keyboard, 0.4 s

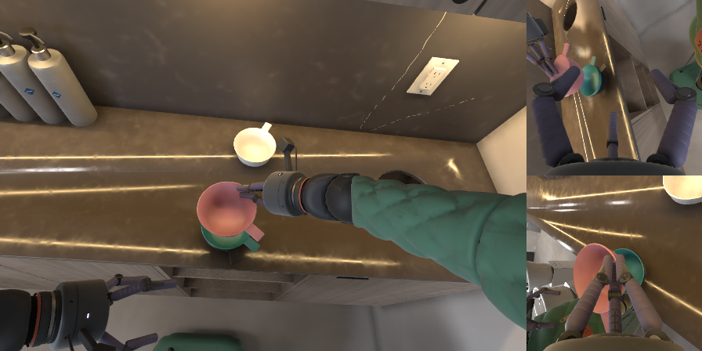R 19 537 269, -66 67 35, 63 23 74, 7. L -119 529 50, 76 62 21, 5 26 -96, 102. Camera 706, 10 86 50, 99 -11 0

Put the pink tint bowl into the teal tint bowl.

R> a1 f34 w1 q1 x6
